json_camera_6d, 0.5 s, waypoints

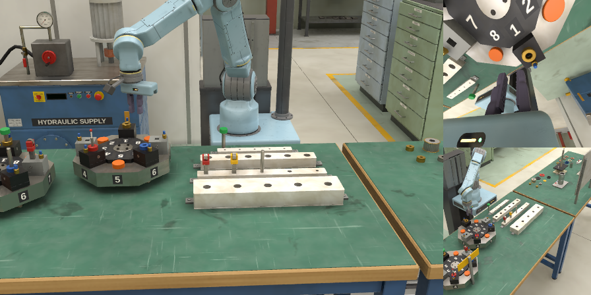R -268 -118 1493, 0 92 40, -93 -14 33, 17. Base. Camera 655, 0 -92 -40
{"arm": {"position": [-0.268, -0.118, 1.493], "rotation": [-0.359, 0.373, -0.856, -0.933, -0.145, 0.329], "gripper": 0.017}, "base": [0.000, 0.000, 0.000]}

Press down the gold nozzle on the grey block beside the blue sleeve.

{"arm": {"position": [-0.181, -0.079, 1.425], "rotation": [-0.359, 0.374, -0.855, -0.933, -0.145, 0.328], "gripper": 0.017}, "base": [0.000, 0.000, 0.000]}
